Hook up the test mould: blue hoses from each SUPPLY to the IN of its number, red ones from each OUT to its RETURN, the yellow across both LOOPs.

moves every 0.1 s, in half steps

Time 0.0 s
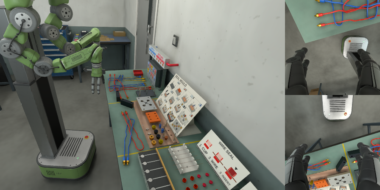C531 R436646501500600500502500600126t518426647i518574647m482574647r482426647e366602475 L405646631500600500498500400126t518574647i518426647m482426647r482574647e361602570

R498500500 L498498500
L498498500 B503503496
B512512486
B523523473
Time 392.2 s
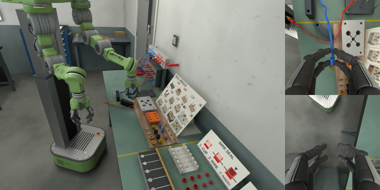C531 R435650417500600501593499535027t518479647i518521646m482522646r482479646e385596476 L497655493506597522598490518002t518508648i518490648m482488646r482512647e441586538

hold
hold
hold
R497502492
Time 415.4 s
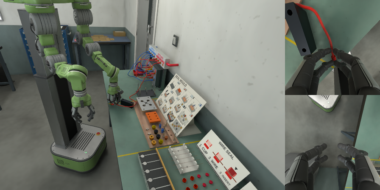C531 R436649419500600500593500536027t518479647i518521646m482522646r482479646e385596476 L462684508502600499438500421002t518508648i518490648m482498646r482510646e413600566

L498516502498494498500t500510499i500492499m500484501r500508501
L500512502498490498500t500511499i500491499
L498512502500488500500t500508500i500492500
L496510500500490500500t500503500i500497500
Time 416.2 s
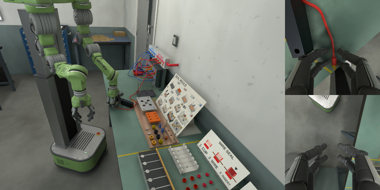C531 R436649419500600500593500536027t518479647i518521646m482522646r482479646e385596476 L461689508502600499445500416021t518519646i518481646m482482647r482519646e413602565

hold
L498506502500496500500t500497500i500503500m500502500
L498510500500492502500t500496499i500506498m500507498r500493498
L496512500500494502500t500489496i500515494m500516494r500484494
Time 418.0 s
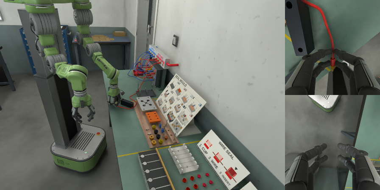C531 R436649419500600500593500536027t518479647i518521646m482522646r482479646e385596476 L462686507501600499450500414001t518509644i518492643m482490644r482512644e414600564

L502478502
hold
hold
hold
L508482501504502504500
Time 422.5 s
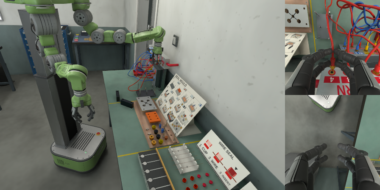C531 R436649419500600500593500536027t518479647i518521646m482522646r482479646e385596476 L541626580501600501472500596001t519509644i518492643m482490644r482512644e464576585

L496500500
hold
hold
hold
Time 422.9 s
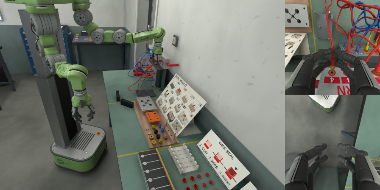C531 R436648419500600500593500536027t518479647i518521646m482522646r482479646e385596476 L540627580501600501472499596001t519509644i518492643m482490644r482512644e464576585

hold
L510504503
L520508505
L522508505
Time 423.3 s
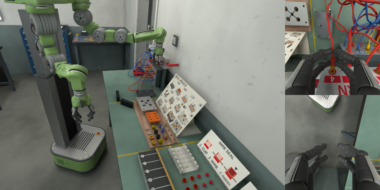C531 R436648419500600500593500536027t518479647i518521646m482522646r482479646e385596476 L543628581500600501472499596001t519509644i518492643m482490644r482512644e466575585

L518508507
L514502507
L510496505
L512496505
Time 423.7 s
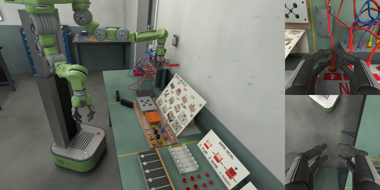C531 R436648419500600500593500536027t518479647i518521646m482522646r482479646e385596476 L547629581500600501472499596001t519509644i518493643m482490645r482512644e469573585

L514496505
L516496507
L518496507r500465479
hold
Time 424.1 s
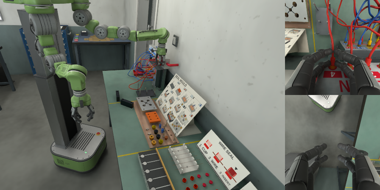C531 R435648419500600500593500536027t518479647i518521646m482522646r482479646e385596476 L548629582500600501473499596001t519509644i518493643m482490645r482512645e472569585

hold
hold
L506496502
L500496502
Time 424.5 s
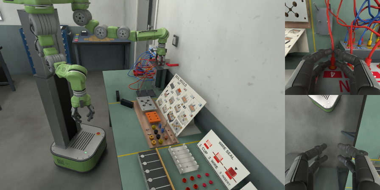C531 R436649419500600500593500536027t518479647i518521646m482522646r482479646e385596476 L548629582500600501472499596001t519509644i518493643m482490645r482512645e472570585

L496496500
L494496500t500478488
L494496500
L494496500
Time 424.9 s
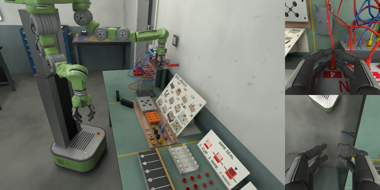C531 R436649420500600500593500536027t518479647i518521646m482522646r482479646e385596476 L548629582501600501472499596001t519509644i518493643m482490645r482512645e470571585

hold
hold
L494494500498500500500t500481489i500527483m500531481r500468482
L494492498t500492496i500513494m500517492r500482492
Lt500505501i500495501m500498500r500501500
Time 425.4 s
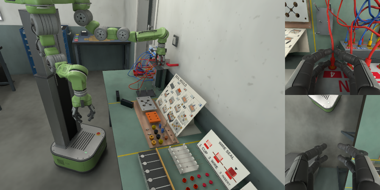C531 R436649420500600500593500536027t518479647i518521646m482522646r482479646e385596477 L548628582500600500472500596001t519509644i518493644m482489645r482512645e470571585

Lt500510502i500488503m500491502r500507502
Lt500511502i500486503m500490501r500508501
Lt500507502
Lt500502501i500496501m500497501r500503501
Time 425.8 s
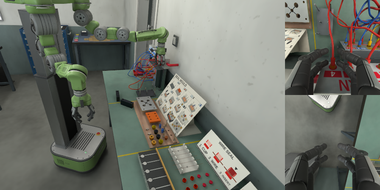C531 R436648419500600500593500536027t518479647i518521646m482522646r482479646e385596477 L547628581501600500472500596023t519520646i518481646m482481646r482519646e470571585

hold
Li500501500m500501500r500499500
L492486499500500502500
L484468497500500504500
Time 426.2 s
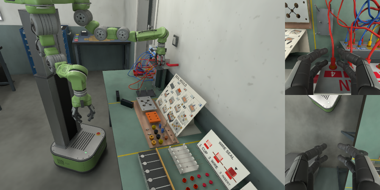C531 R436649419500600500593500536027t518479647i518521646m482522646r482479646e385596476 L547627581500600500472500596023t519520647i518480647m482481647r482520647e470571585

L471462478498496504500
L457466455498492502500
L448472433500486502500
L441478416500482502500
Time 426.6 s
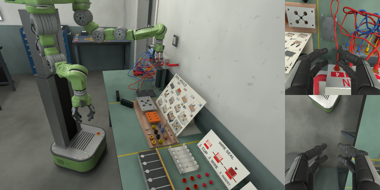C531 R436648420500600500593500536027t518479647i518521646m482522646r482479646e385596476 L539620572499600499467501594023t519519647i518480647m482481646r482519646e464570581

L437488412500480502500
L433496412502478500500
L429502413502474498500e448518463
L427506417502472498500e450522467
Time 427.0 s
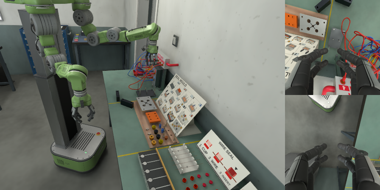C531 R436649419500600500593500536027t518479647i518521646m482522646r482479646e385596476 L526618553500600500451500587023t519519647i518480647m482481646r482519646e452572573

L427508419502472498500e452514469
L427508419502472498500
L429510421500474498500
L433510426500476498500
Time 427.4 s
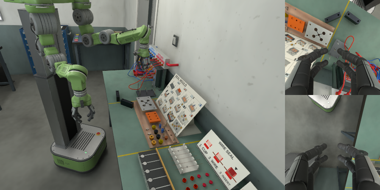C531 R436649419500600500593500536027t518479647i518521646m482522646r482479646e385596476 L510620535503600502434500575023t519519647i518480647m482481646r482519646e441575566

L448506443502480498500
L464502464502488500500e487508483
L481502483500494500500e497512490
L494500496e498504496
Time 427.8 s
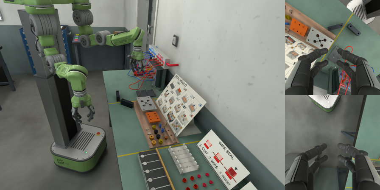C531 R436649419500600500593500536027t518479647i518521646m482522646r482479646e385596476 L502621525504600504427500568023t519519647i518480647m482481646r482519646e436576563

Le504498500
hold
hold
hold
hold
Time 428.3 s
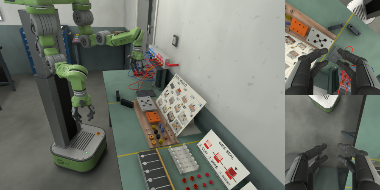C531 R436649419500600500593500536027t518479647i518521646m482522646r482479646e385596476 L502621525503600504426500568023t519519647i518480647m482481646r482519646e436576563

L498498504
hold
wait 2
B498504500
B493514501
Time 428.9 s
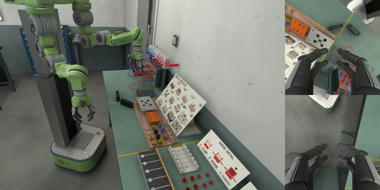C531 R436649419500600500593500536027t518479647i518521646m482522646r482479646e385596477 L502621525503600504426500568023t519519647i518480647m482481646r482519646e436576563

B486525501
B480536500
B475544500
B472550500
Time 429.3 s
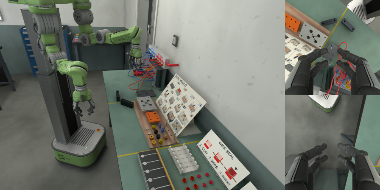C531 R432649436500600501593500536027t518479647i518521646m482522646r482479646e380596494 L498621541504600504426500568023t519519647i518480647m482481646r482519646e431576580

B470553501
B471553501
B472550500
B475545500
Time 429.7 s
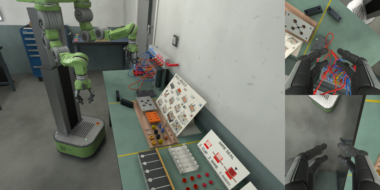C531 R425648462500600500593500536027t518479647i518521646m482522646r482479646e374596519 L490621568503600503426500568023t519519647i518480647m482481646r482519646e424576605

B479537500
B485527500
B491517500
hold
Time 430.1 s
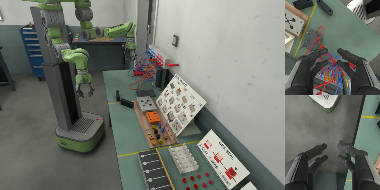C531 R421648477500600500593500536027t518479647i518521646m482522646r482479646e370596533 L487621583504600503426501568023t519519647i518480647m482481646r482519646e421576619

hold
hold
hold
hold
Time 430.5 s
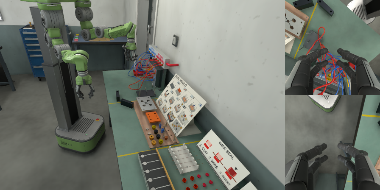C531 R421649475500600501593500536027t518479647i518521646m482522646r482479646e370596533 L487622581503600504426500568023t519519647i518480647m482481646r482519646e421576619

L493496512498500500500
hold
hold
L500500498
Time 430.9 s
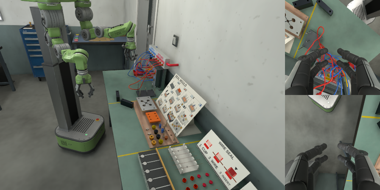C531 R421648477500600500593500536027t518479647i518521646m482522646r482479646e370596533 L486621583503600503426500568023t519519647i518480647m482481646r482519646e420576620

hold
L502498504
L507494520498504498500
L518490537496506498500
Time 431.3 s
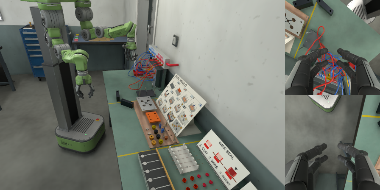C531 R421649476500600500593500536027t518479647i518521646m482522646r482479646e370596533 L488621583504600503427501568023t519519647i518480647m482481646r482519646e420576620

L532486556494510498500
L546482571492514495500
L551480581492514494500
L545482583490514493500
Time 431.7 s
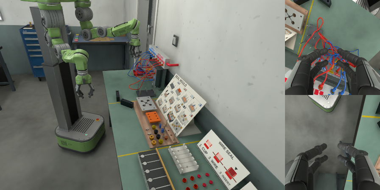C531 R421649476500600500593500536027t518479647i518521646m482522646r482479646e370596533 L497617598507600497434507575023t519519647i518480647m482481646r482519646e424577627

L529486580487514491500
L511492583483512487500
Re502498498 L496494592479512485500e472540556
L490498600475514484500
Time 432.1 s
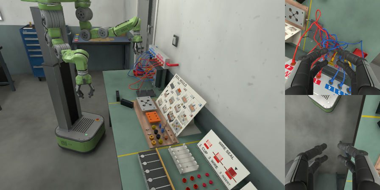C531 R421649476500600500593500536027t518479647i518521646m482522646r482479646e370596533 L501615616515597483443522579023t519519647i518480647m482481646r482519646e421582639

L489500604475514484500
L489500604475514484500
L490500602473514484500
L492500600473514484500
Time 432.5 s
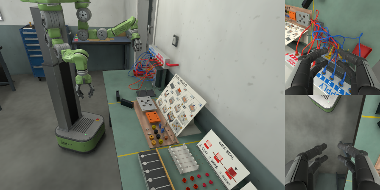C531 R421648476500600500593500536027t518479647i518521646m482522646r482479646e370596533 L499615638524589462456545578023t519519647i518480647m482481646r482519646e414588651

L492502598475514484500
L492502592475512484500
L495504582473512486500
L500508570473512488500
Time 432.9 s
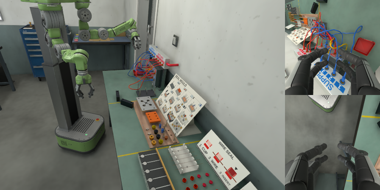C531 R421648476500600500593500536027t518479647i518521646m482522646r482479646e370596533 L498615657528576442470565570023t519519647i518480647m482481646r482519646e413589662

L506512563473512488500
L510514559473512488500
L511514555473514490500
L509512551473512490500
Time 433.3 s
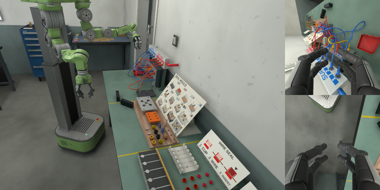C531 R421648476500600500593500536027t518479647i518521646m482522646r482479646e370596533 L500618670527559424483581556023t519519647i518480647m482481646r482519646e420587674

L505510540477508490500
L502506528484506493500
L501502512
L498498502
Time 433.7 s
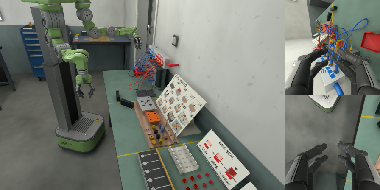C531 R421648477500600500593500536027t518479647i518521646m482522646r482479646e370596533 L502620677525547416489588546023t519519647i518480647m482481646r482519646e425585682

hold
L496498498500500500500
hold
hold
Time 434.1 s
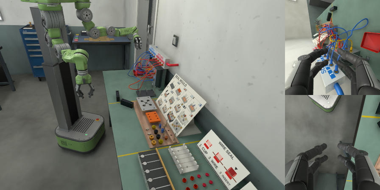C531 R421648476500600500593500536027t518479647i518521646m482522646r482479646e370596533 L502619677525547416489588546023t519519647i518480647m482481646r482519646e425585682

hold
hold
L496498496
L496498494
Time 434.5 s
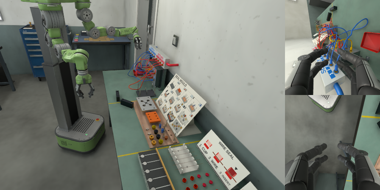C531 R421648476500600500593500536027t518479647i518521646m482522646r482479646e370596533 L502619677525547416489588546023t519519647i518480647m482481646r482519646e425585682

hold
hold
hold
R498502500 L498500500
R498512500e502514500 L496510498
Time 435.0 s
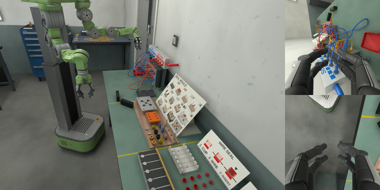C531 R421649476500600500593500536027t518479647i518521646m482522646r482479646e370596533 L502620676525547416489588546023t519519647i518480647m482481646r482519646e425585682

R498524500e502526498 L496522498
R498534500e502536498 L498532498e500554500
R498542498e502544498 L498540500e500562500
R498552498e500552500 L498552500e500558500
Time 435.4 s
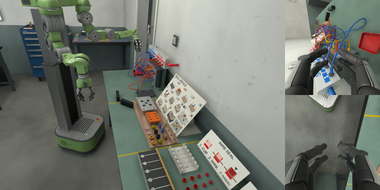C531 R421655476500600500593500536027t518479647i518521646m482522646r482479646e370604533 L501626676525547416489588546023t519519647i518480647m482481646r482519646e424595682

R498558500e500554500 L498558500e500554500
R498556500e500552500 L498556498e500552500
R496548500e500548500 L496546498e500548500
R496542498e500544500 L496540500e500544500
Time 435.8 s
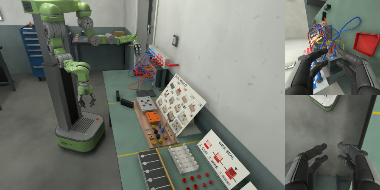C531 R421668477500600500593500536027t518479647i518521646m482522646r482479646e370615533 L502640676525547416489588546023t519519647i518480647m482481646r482519646e424607682

R498540498e500542500 L498538500e500542500
R498540500e502542500 L498540500e500542500
R498544500e500544500 L498542500e500542500
R498544500e500544500 L498540500e500542500
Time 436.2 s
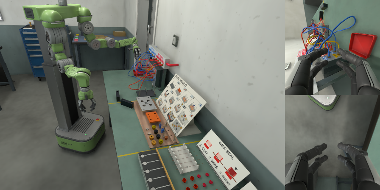C531 R421678476500600500593500536027t518479647i518521646m482522646r482479646e370625533 L501649676525547416489588546023t519519647i518480647m482481646r482519646e425616682

R498540500e500542500 L498538498e500542500
R498540500e500542500 L498540498e500542500
R498542500e502542498 L496540500e500542500
R498542498e502542498 L498540500e500542500
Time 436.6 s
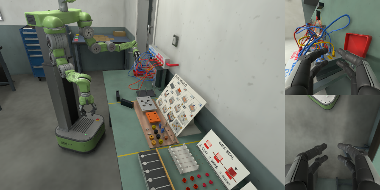C531 R421687477500600500593500536027t518479647i518521646m482522646r482479646e370634533 L501658676525547416489588546023t519519647i518480647m482481646r482519646e424625682

R498536498e502538498 L498534500e500540500
R498526500e502534498 L498524498e500534500
R498514500e500520500 L498512498e500520500
hold
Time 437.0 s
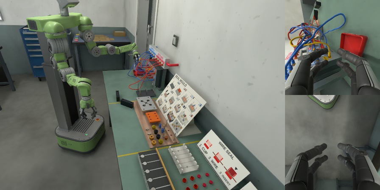C531 R421693476500600500593500536027t518479647i518521646m482522646r482479646e370641533 L502664676525547416489588546023t519519647i518480647m482481646r482519646e424632682

hold
L496500500
hold
R498500500
L502500494
